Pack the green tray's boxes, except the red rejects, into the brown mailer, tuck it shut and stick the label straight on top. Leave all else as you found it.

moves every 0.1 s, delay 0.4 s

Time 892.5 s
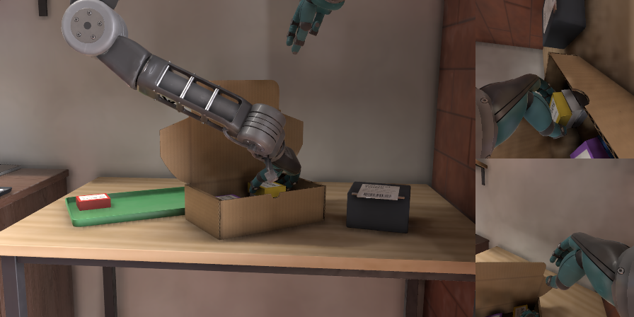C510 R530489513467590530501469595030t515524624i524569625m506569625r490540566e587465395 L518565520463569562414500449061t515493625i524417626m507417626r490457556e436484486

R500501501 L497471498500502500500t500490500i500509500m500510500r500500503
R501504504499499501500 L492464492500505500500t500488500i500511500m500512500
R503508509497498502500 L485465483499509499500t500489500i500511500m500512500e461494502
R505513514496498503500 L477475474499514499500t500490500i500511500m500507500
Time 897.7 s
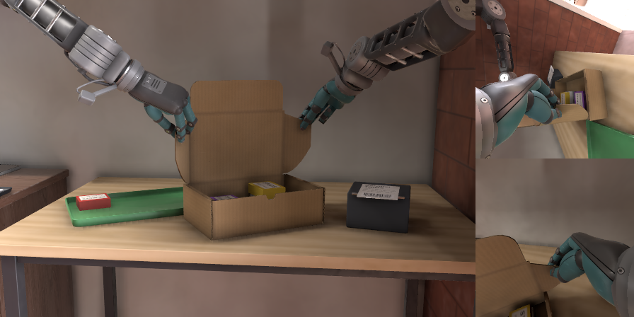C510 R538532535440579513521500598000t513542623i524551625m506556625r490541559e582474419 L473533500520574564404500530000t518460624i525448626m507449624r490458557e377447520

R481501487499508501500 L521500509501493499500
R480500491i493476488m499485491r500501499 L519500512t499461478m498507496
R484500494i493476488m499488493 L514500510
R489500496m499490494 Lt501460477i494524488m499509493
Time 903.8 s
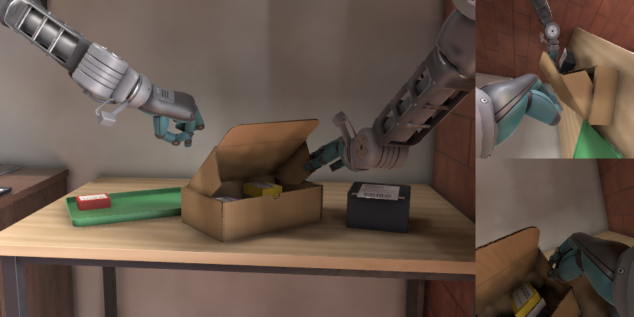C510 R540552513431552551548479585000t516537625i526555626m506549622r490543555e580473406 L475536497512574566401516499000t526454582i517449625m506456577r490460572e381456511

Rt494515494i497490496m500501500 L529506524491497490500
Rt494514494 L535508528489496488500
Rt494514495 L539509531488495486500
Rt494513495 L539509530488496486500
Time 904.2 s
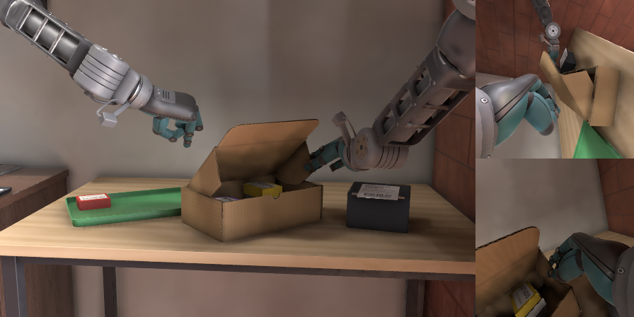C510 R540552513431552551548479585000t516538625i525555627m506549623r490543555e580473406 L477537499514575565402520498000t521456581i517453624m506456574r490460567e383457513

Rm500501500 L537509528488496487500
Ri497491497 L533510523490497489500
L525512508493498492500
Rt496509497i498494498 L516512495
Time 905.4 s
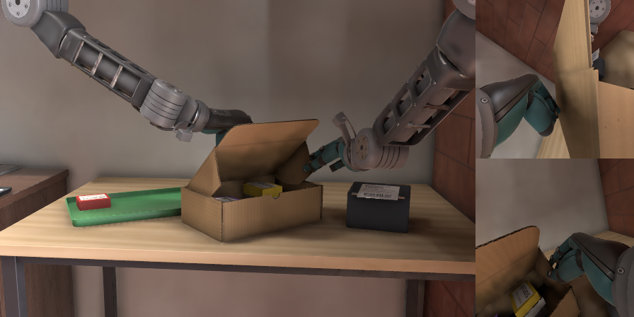C510 R540552513431552551547479586008t517534625i525559627m506554623r490543555e580473406 L506547514534583545414546480000t521456580i517453624m506456574r490460566e397468516

R527492481495503497500t499506500i499496500m500497501
R532489491490505496500i500495500m500496501
R531489502487506494500t500503500i500495500m500498500 L500501500
R527489509485507493500m500498500 L501503499
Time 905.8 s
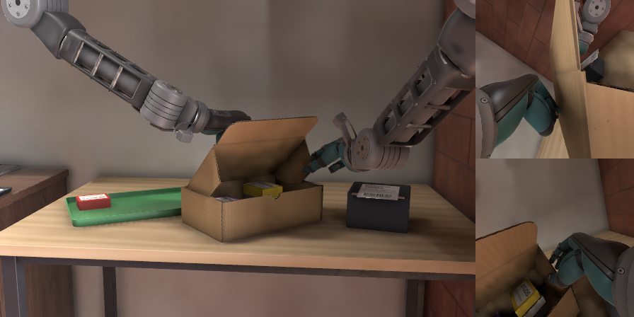C510 R542552510431553550547479586019t516530624i524566625m506562624r490540562e583471403 L506547514534583545414546480000t521456580i517453624m506456574r490460566e397468516

R518490508483506492500t500502499i500500499m500498499 L502506497
R512490502483504492500t501507498i499498499m500496499r500500498 L503509495
R509490496483504491500t500501500i500499500m500500499r500500499 L503511494i500501500
R505491493483505491500t500499501i500498501m500501501 L504513495
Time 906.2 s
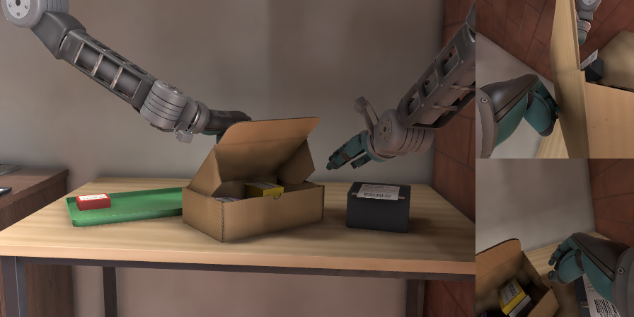C510 R554548507439564546551487585007t515536625i524559625m506557625r490540566e584467394 L507547514534583545414546480000t521456580i517452625m506456574r490460566e398469516

R496493487483506491500m500502501r500500501 L503516495
R490496482483507491500 L503517495
R482499477484508491500 L503516495
R474502475484509492500e451504492 L502513496
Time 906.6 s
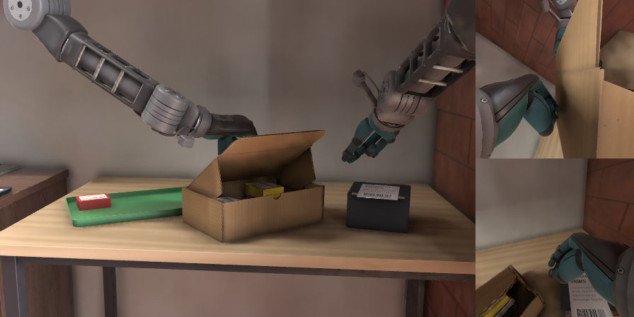C510 R559545508450580533556501583001t515540624i524557625m506555624r490540565e569471388 L508550512534583545414546480000t521456580i517452625m506456574r490460566e400471514

R463506472484509492500 L501508497
R456509471485508491500 L500504498
R451511469485507491500e446494496
R453510470485507492500e468495498 L500503499
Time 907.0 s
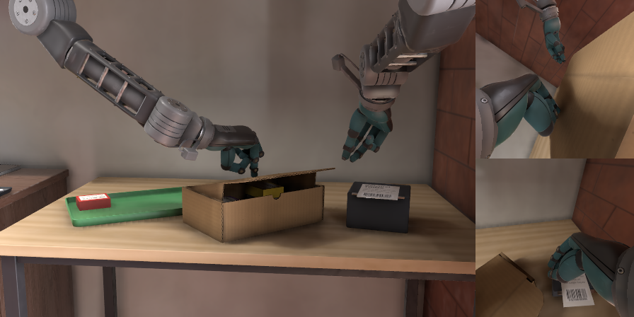C510 R554544498464592515566514573004t515538625i524556626m506556626r490540566e550474384 L509556510534582545414546480000t521456580i517452624m506456574r490460566e403473512

R460508475487507493500e490499501
R471506482490505495500e496500502 Li500501500
R484503490e496500502
R494501496498501499500e497500501
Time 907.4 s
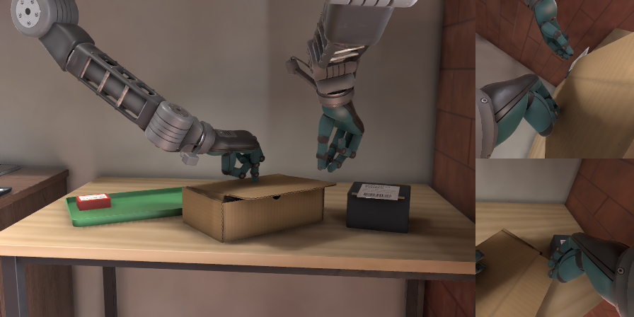C510 R538547486475597501575519563004t515538625i524556626m506556626r490540566e530472382 L509557510534583545414546480000t521456580i517452625m506456574r490460566e404474512

Re499501501
R500500501
R500502500 L499500500
R499508497 L495495506500501500500
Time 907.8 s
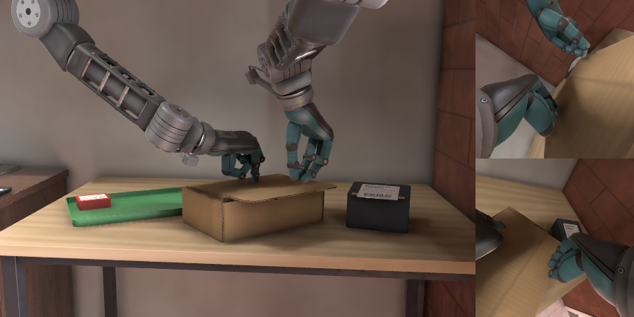C510 R528549480481598491580521556004t515538625i524556626m506556626r490540566e529472382 L509557510534583545414546480000t521456580i517451625m506456574r490460566e404474512

R499513496500501500500 L490491513
R498515497 L484495521500501500500
R499514499 L483502524
R500516499 L486508521
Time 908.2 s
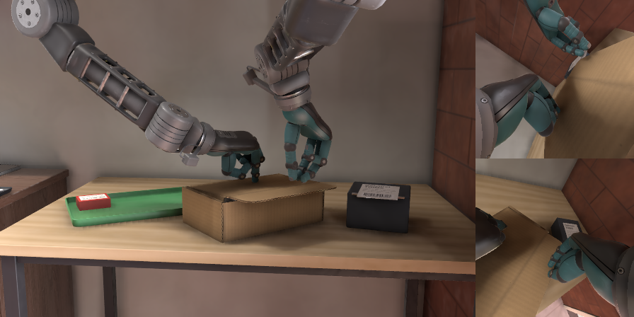C510 R529550479481598491580521556004t515538625i524556626m506556626r490540566e529472382 L509557511534583545414546480000t521456580i517452625m506456574r490460566e403473512

R500517500e511505506 L490511515
R500520500e517507508 L495512507
R500523499i500501500e514507509 L499511502
R499527498 L499511500500500501500
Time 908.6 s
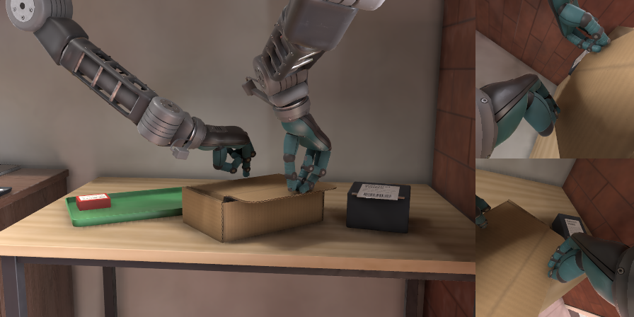C510 R528556478481598491581521555003t515538625i524556625m506556625r490540566e528473383 L503556518534583544413546481000t521456580i517452624m506456574r490460566e399469517

R499529497499500501500i501505502 L500512499i500499500
R500527498i501507503 L501512499
R500523501501500501500i502509503 L502513499
R496512505505500503500i502511503 L502513498i500498501
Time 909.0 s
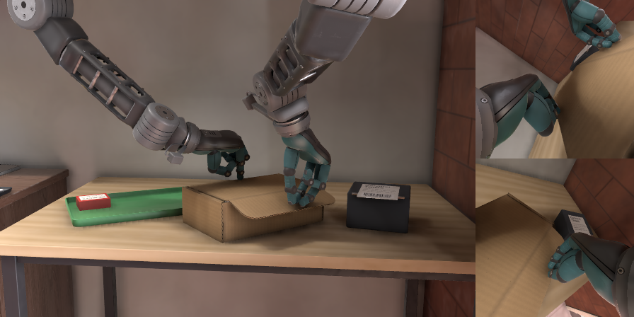C510 R528563479481598492581520555001t515538625i523552624m506556625r490540566e533475387 L502558521536582545414547481000t521456580i517453624m506456574r490460566e399469518

R493500511510500506500 L502512497i500497501
R492491513513500509500i502508502e500496491 Li500499501
R493484516514500509500 L504510498i500502499
R495478514511500507500i502504501 L504509498
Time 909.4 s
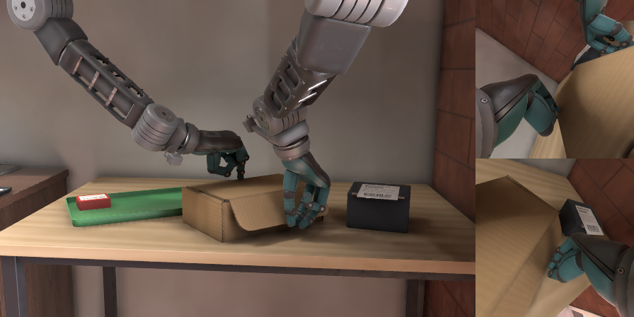C510 R527573479479598493580521556003t515538625i523554625m506556625r490540566e533477389 L501558521536582546414548482000t521456580i517451625m506456574r490460566e399469518

R496476511508500505500i502502501 L503508498
R495475509i502502501 L502507498i501503499
R495474507i502502501 L501506498i501504499
R494475508i502501501 L501505498i501505498
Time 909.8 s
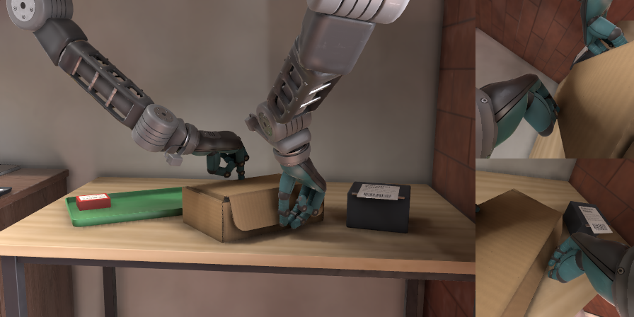C510 R525570482470595507579521558005t515538625i523559626m506556625r490540566e534475385 L502558520535582546414548482000t521456580i517449625m506456574r490460566e399469518

R493478510 L500503498i501504499e502500503
R490483514 L499501498
R490488515i501501500 L499500499
R494493509i499498499
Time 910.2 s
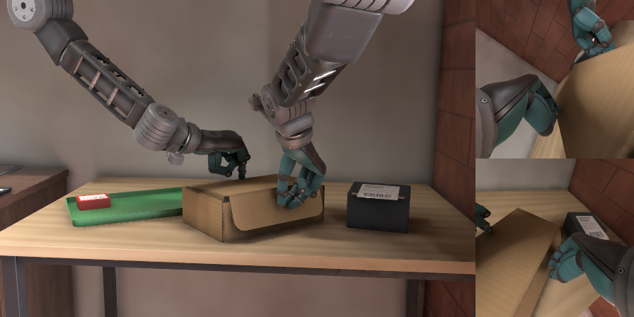C510 R524561485467594511578520559004t515538625i524558626m506556625r490540566e534473382 L502558521535582545414547481000t521456580i517451625m506456574r490460566e399469518

hold
Ri499498499 L500500499
Li500502499
hold
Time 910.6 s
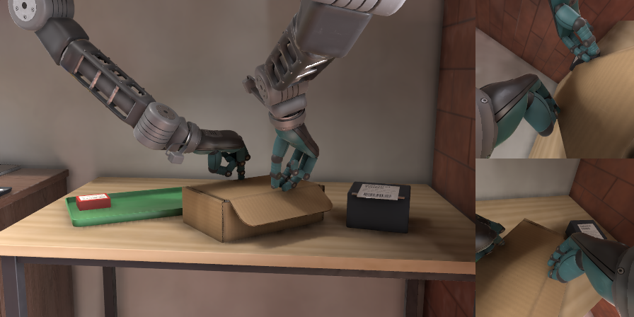C510 R520555490467594512578520559005t515538625i525558627m506556625r490540566e532474385 L502558521535583545413546481000t521456580i518453624m506456574r490460566e399469519

hold
R499501500 Li500504499
R499501499
hold
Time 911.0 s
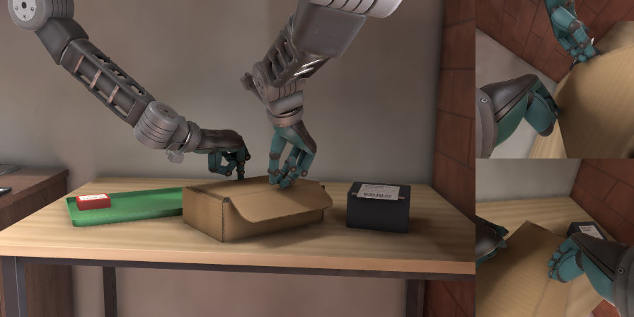C510 R520554491467594512578520559004t515538625i524556625m506556625r490540566e532474385 L502558520534583545413546481000t521456580i518453624m506456574r490460566e399469519

Li500502499
Li500501499
hold
R503501495498500498500 L499500502i500503499
R508501487494499496500 L498497505i500502499
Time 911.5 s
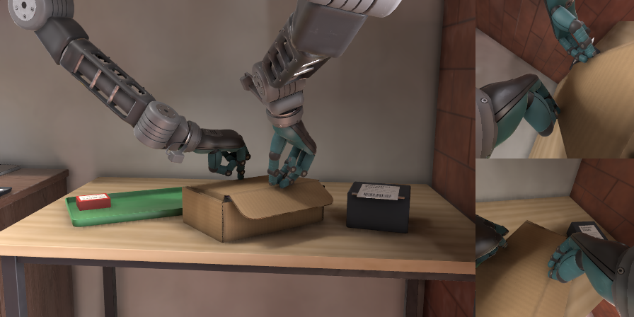C510 R520554490467594512578520559003t515538625i524556625m506556625r490540566e531474385 L502558520535583545413546481000t521456580i517453624m506456574r490460566e399469519

R513505481490499494500 L497498507500499500500i500503499
R515510479489500493500e504500499 L498501506
R513517481489500492500 L498507503i500500501
R510523485490500493500 L499511501i500499501
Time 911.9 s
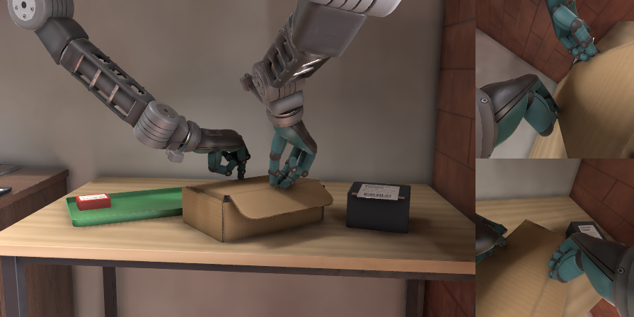C510 R521555488469595508578520559003t515538625i524556625m506556625r490540566e532474384 L501557521534583544413546481000t521456580i518455623m506456574r490460566e399468519

R506528491493500495500 L499512500
R504530495 L501513500i499497501
R502530499i500501501e506507513 L501513500i499496501
R501529499i500503501e509508513 L502514499
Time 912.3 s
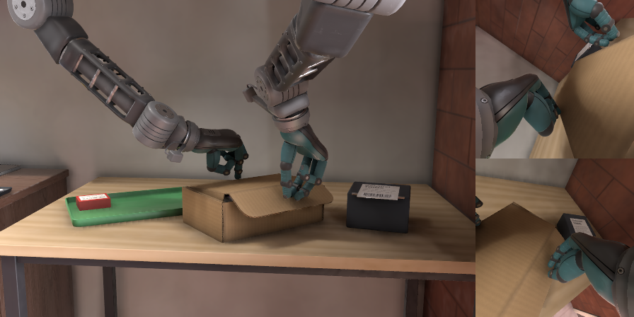C510 R527561480479597494580521556003t515538625i524555625m506556625r490540566e532474385 L501558523535582545414547481000t521456580i518455623m506456574r490460566e399468519

R501521502501500501500 Li499496501
R497510506504500503500i500504501 Li500498501
R496500508506500504500 L503514499i500497501
R496496508508500505500 Li500498501
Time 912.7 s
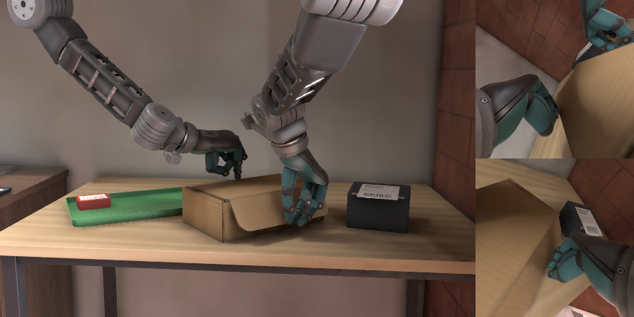C510 R528573478481598491580521556003t515537625i523554625m506556625r490540566e534477390 L500558522535582546414548481000t521456580i517453624m506456574r490460566e399468519

R495491510509500506500i501505501 L503513499i499496501
R495487511511499507500 Li499495501
R495483511511499507500 L503512499
R497482510508500505500i501502501 L504511499i499496501
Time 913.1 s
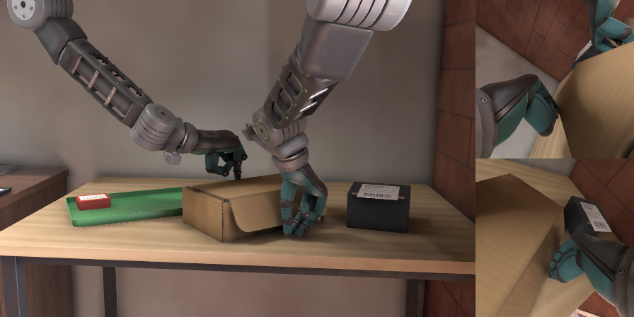C510 R526575481475597499580521557004t515537625i522556625m506556625r490540566e534477390 L500558522535582546414548481000t521456580i517453624m506456574r490460566e399469519

R498485507505500503500 L504511499
R500491505503500502500i502501501
Ri502501500
hold
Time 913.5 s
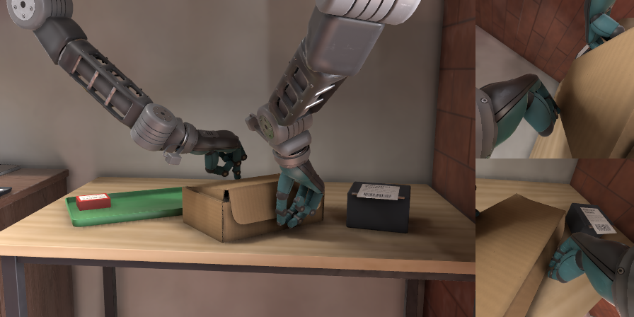C510 R523571484468594509578520559004t515537625i523557626m506556625r490540566e536476386 L500558523535582546414547481000t521456580i517453624m506456574r490460566e399469519

Ri502501500
R500492503i501501500 L503511498
R500485503i501501500 L503510498
R500479504
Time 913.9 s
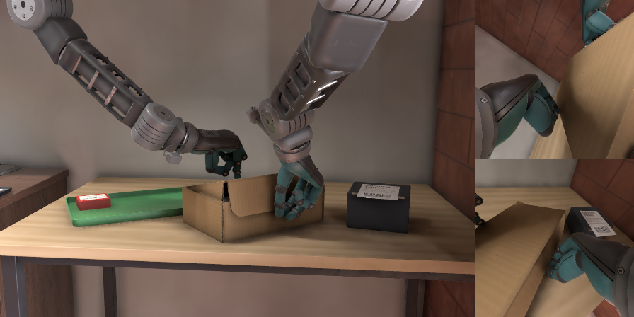C510 R523569485466594511578521560004t515538625i524557626m506556625r490540566e537475386 L500558523535582546414547481000t521456580i517454624m506456574r490460566e399469519

R500477503e504497494 L504509498
R498477504e503498496 L504508498
R497479507 L504507498i499495502
R494482511
R492486514 L503506497i499494502
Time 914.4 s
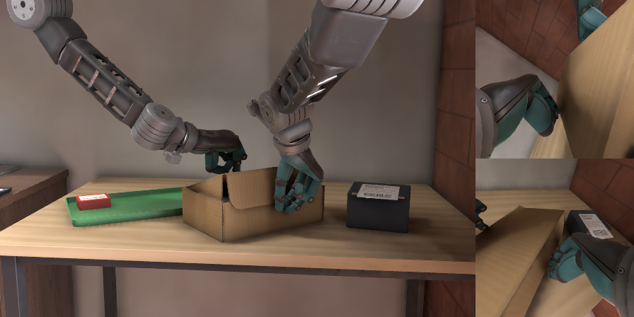C510 R523564485466593512578520560003t515538625i524556625m506556625r490540566e537474384 L500558523535582546414547481000t521456580i517454624m506456574r490460566e399469519

R494491512 Li499493502
R497495507
Ri500501501 L504505497
hold
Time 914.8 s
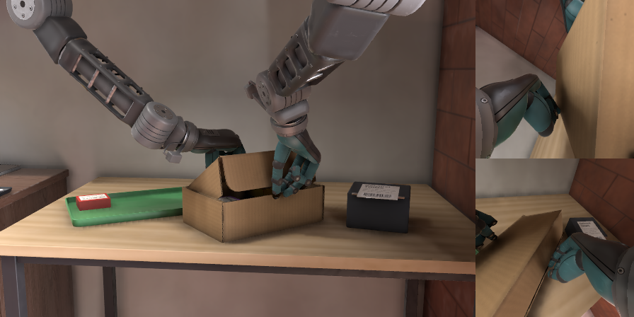C510 R521557488467593512578520560004t515538625i524556625m506556625r490540566e536475384 L500558523534582546414547481000t521456580i517453624m506456574r490460566e399468519

hold
L505499494
R502499499 L508491490
R502499499 L512482485i500497501
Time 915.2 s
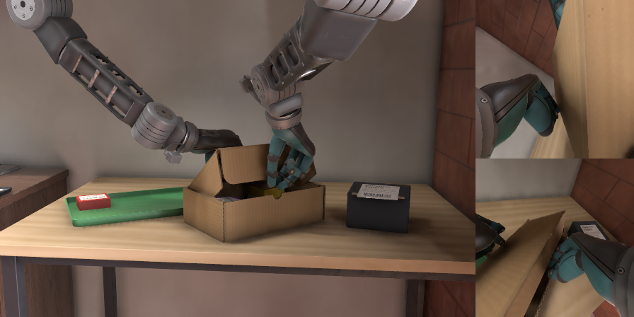C510 R519555491466593512578520560004t515538625i524557626m506556625r490540566e535475385 L500558523534582546414547481000t521456580i517451625m506456574r490460566e399468519

Ri500501500 L514478481
R500501500 L515478479i500499500
L515480478
R500502500 L512489482i500499500
R500503501 L508501488i500500499e508506496
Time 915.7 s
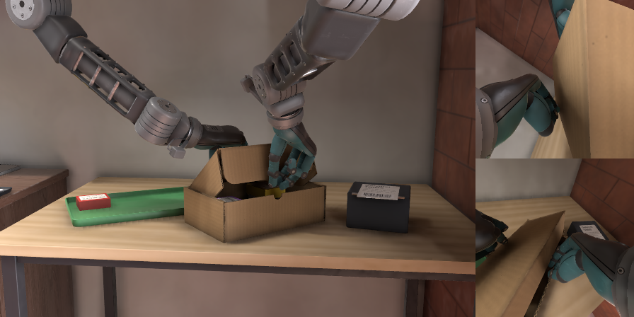C510 R520555490466593512578520560004t515538625i524556626m506556625r490540566e535475385 L504553519534583545413546481000t521456580i517449626m506456574r490460566e398468517

R500503501 L506511492
R501501500 L505515492i500502499
R502499497 L503516493i500503500
R505498492i501500500 L502515494i501504500
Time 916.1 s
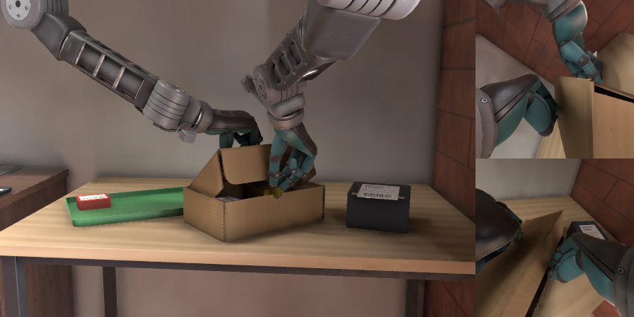C510 R520556490467593512578520560004t515538625i523557626m506556625r490540566e535475385 L509547512534583545413546480000t521456580i517448625m506456574r490460566e399470514

R508496487 L502514495i501504499
R511493483 L502513496i500503499
R513490482i500500499 L501513497i501504499
R513487481i500499500 L501514498i501508497
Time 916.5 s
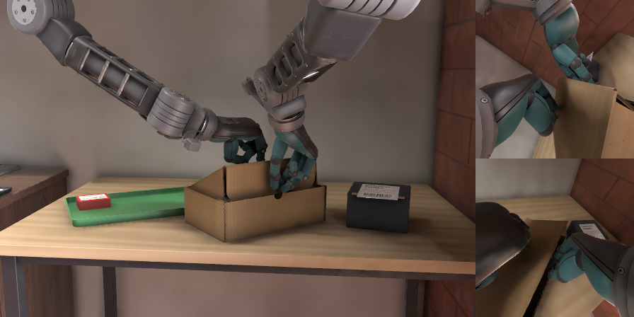C510 R522556488467594512578520560004t515538625i524557626m506556625r490540566e536474384 L511552509534582545414546481000t521456580i516448626m506456574r490460566e402473512

R512485482e516488482 L501514498i501507498
R511485483 L500514498i501505498
R508490487 L499511499i501504499
R504495494i499500500 L499507499i501505498
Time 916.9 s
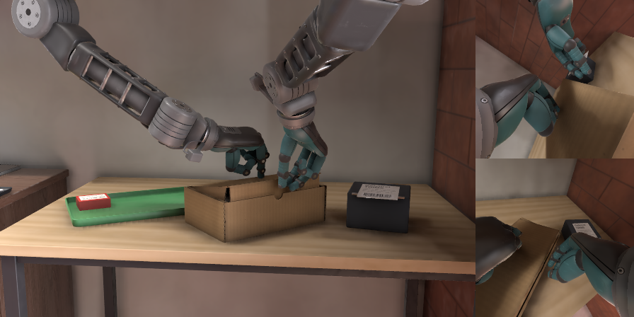C510 R526553483466593512578520560004t515538625i524556625m506556625r490540566e540470377 L512556508534582545414546481000t521456580i517449626m506456574r490460566e405475510

hold
hold
Li501506498
hold
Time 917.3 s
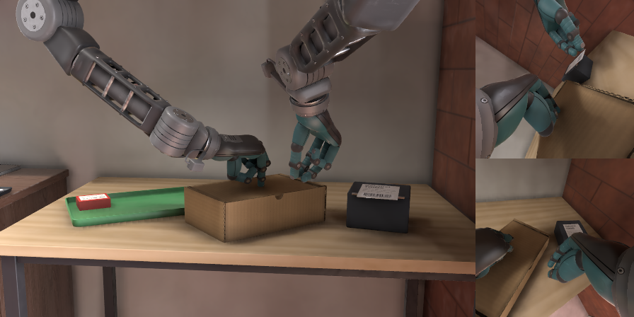C510 R529548477466593512578520560003t515538625i524556626m506556625r490540566e545466372 L512559507535582545414547481000t521456580i517451625m506456574r490460566e407475510

hold
R501500498
hold
hold
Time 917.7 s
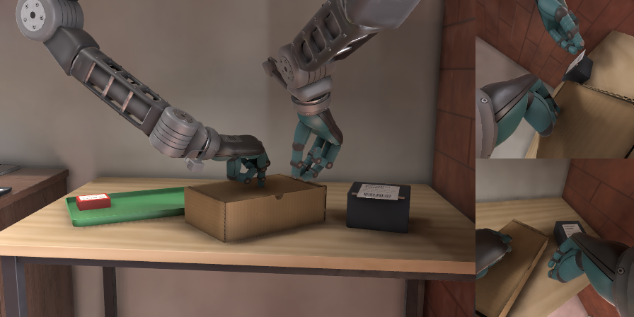C510 R530548477466593512578520560004t515538625i523556626m506556625r490540566e545466372 L512559507535582545414547481000t521456580i517451625m506456574r490460566e407476510

hold
R500493499 L499493499
R503487499500499499500t500495500i500505500m500505500 L499480500
R516484501504496498500t500490500i500510500m500510500 L498470504498501498500i500502499
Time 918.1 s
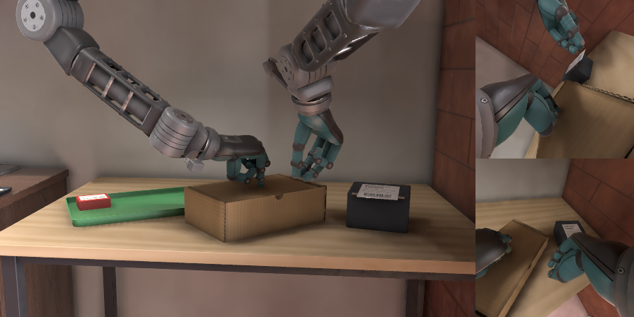C510 R530548477466593512578520560004t515538625i523556626m506556625r490540566e545466372 L512559507535582545414547481000t521456580i517452625m506456574r490460566e407476510

R532487504508492497500 L496471507497502495500i500499500
R546493505511488495500 L495480509495502493500i499497501
R552499506512486494500 L494490509494502492500e492489519
R555502506513486494500 L493496510494503492500
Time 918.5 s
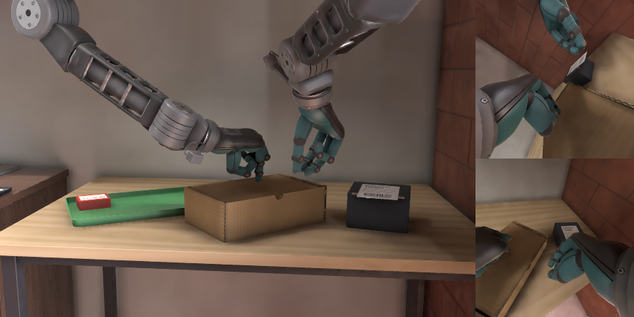C510 R532544477467594513576518562012t515533625i523560626m506561625r490540566e547465370 L511552507535583544414547481000t521456580i518456623m506456574r490460566e403473511

R556502507513486494500 L494497510494503492500i500499500
R552502504514487494500 L494497510494502492500
R547502503514488493500 L493497510495502493500
R532502499514491491500 L493497511496502495500i500501500
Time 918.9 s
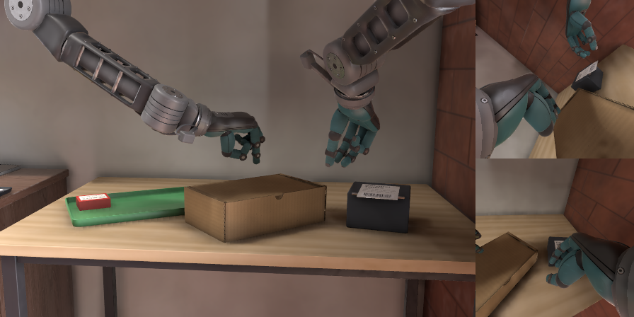C510 R552542479471593523565502576023t515528625i523566626m506566625r490540566e566459368 L509547510545582536418554480000t521456580i517453624m506456574r490460566e398468518

R517501495514494488500 L493498511496501496500i500502500
R502502489514497486500 L494499511i500501500
R497502487514499485500 L494499510498500498500i500499500
R493502486513500485500 L496499510498500499500
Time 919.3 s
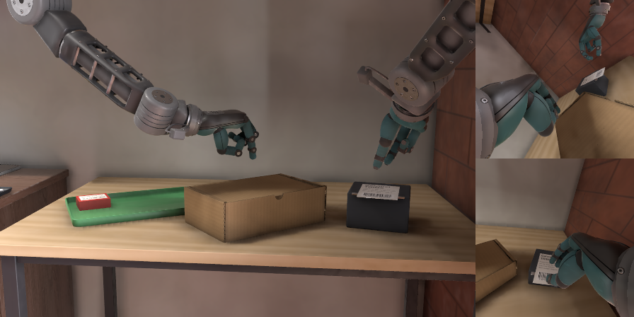C510 R572542481477590538548477584023t515528625i523566626m506566625r490540566e572455368 L507545515554579528423560478000t521456580i517453624m506456574r490460566e396465523

R490502486513501485500 L496499511
R487502486513501485500 L496499511499500500500i500498501
R486502486514501486500e447504522 L495498511499499499500i500498501
R487501487514501485500e469503517 L496498510
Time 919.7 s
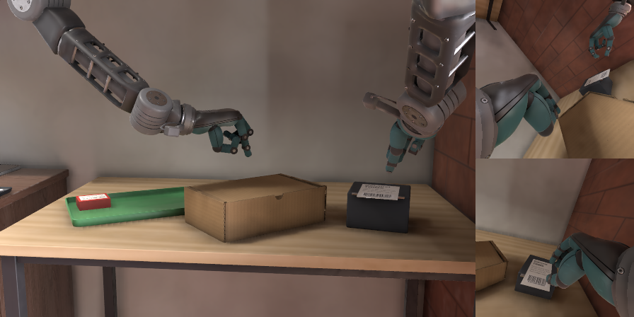C510 R572543477492585552540455579023t515528625i523566626m506566625r490540566e540461366 L505545518556579526425561476000t521456580i518454624m506456574r490460566e395463526

R488501488513502485500e485503511 L497499510499499500500
R490501490511501487500e495503507 L497500509499500500500
R492501492509501491500e501504504 L497500507
R496501495506500495500
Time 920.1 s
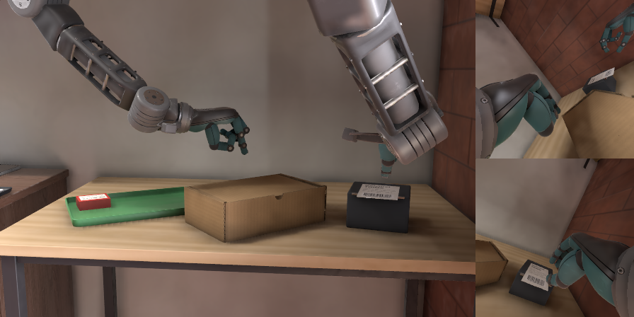C510 R567543471511571569528431566023t515528625i523566626m506566625r490540566e517463374 L503544523557579525425562475000t521456580i518453624m506456574r490460566e394461528

R498501498502500498500 L500500501
hold
hold
R500500500
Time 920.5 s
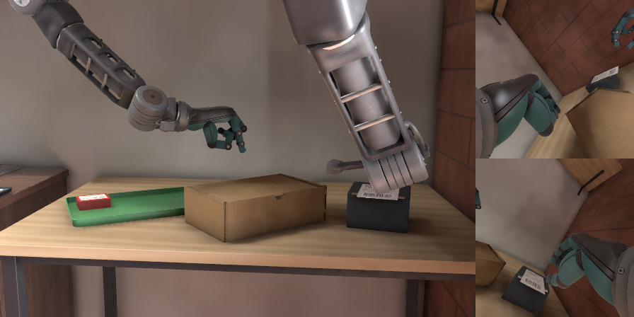C510 R564543469520561577520421558023t515528625i523566626m506566625r490540566e516464376 L502544525557579524425561474000t521456580i518453624m506456574r490460566e394460530

hold
R500500501
hold
R500500501
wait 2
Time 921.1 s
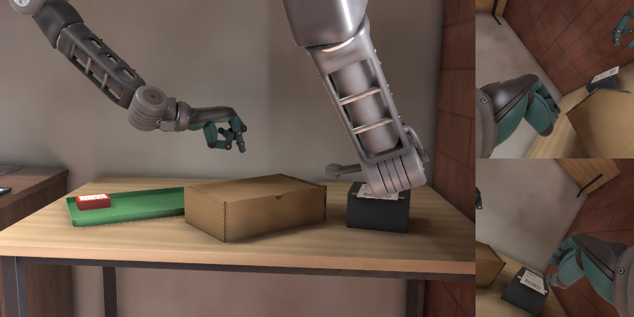C510 R564543469520562576520421558023t515528625i523566626m506566625r490540566e516464376 L502544526557579524425561474000t521456580i518453624m506456574r490460566e394460530

R500509505e508506504
R501520509e517513509
R502532515e527520516
R502538517e532523521
R502534518e530521522
R503525517e523516519
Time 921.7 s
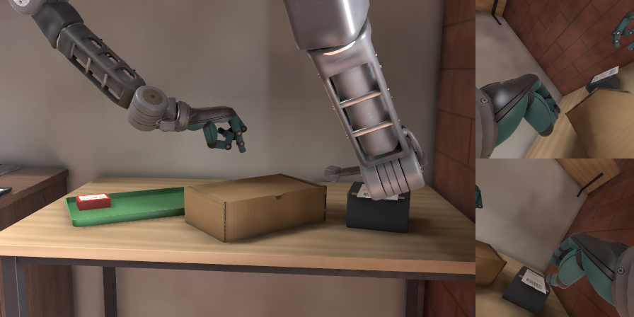C510 R564546471520561576520421558023t515528625i523566626m506566625r490540566e519466378 L502544526557579524425561474000t521456580i518453624m506456574r490460566e394459530

R504514516
R505506516
R505502516
R505500515
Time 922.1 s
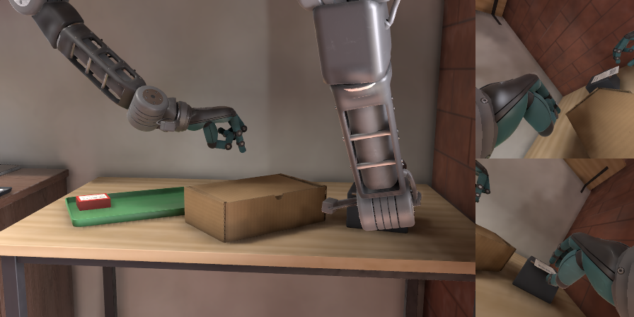C510 R565560479520561576520421558023t515528625i523566626m506566625r490540566e530475386 L503544526557579524425561474000t521456580i518453624m506456574r490460566e394460530

R504500510
hold
R500500500
Rt500506500i500494500m500495500
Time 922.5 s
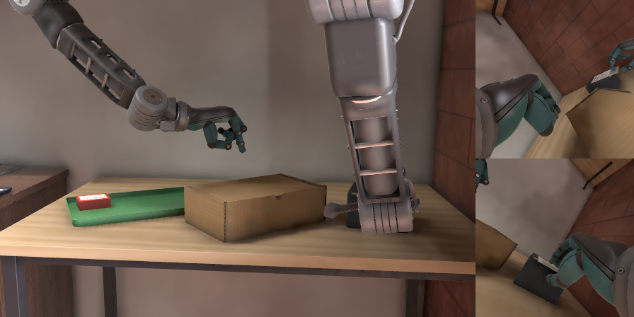C510 R567561484520562576520421558023t515528625i523566626m506566625r490540566e533477390 L502544526557579524425561474000t521456580i518453624m506456574r490460566e394460530

hold
R500499500t500506500i500494500m500494500
Rt500506500i500494500m500494500
Rt500505500i500494500m500494500
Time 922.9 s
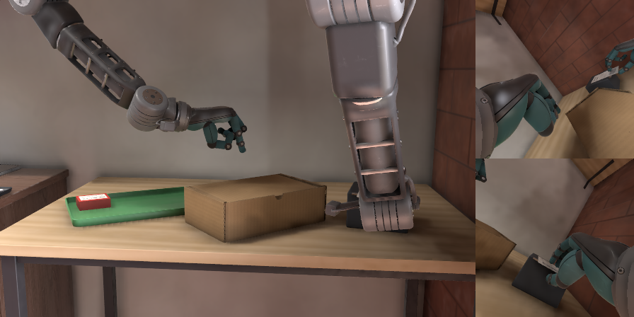C510 R568561485520562576520421558021t515529625i523565626m506565626r490540566e533477391 L502544526557579524425561474000t521456580i518453624m506456574r490460566e394460530

Rt500505500i500493500m500494500
Rt500506499i500493499
Rt500504499i500497499m500498499
Rt500509497i499495498m499495497r500500499
